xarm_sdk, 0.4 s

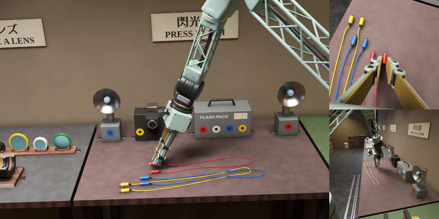R 720 -457 43, 42 7 -91, 17 -99 0, 14. Camera 642 1063 962, 2 -91 -42, -100 -1 -4
arm.set_servo_cartesian([719.9, -457.2, 43.4, 179.8, -25.0, 9.9])
arm.set_gripper_position(67)

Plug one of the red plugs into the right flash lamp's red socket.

arm.set_servo_cartesian([641.3, -464.6, 84.6, 183.6, -26.1, -2.0])
arm.set_gripper_position(45)
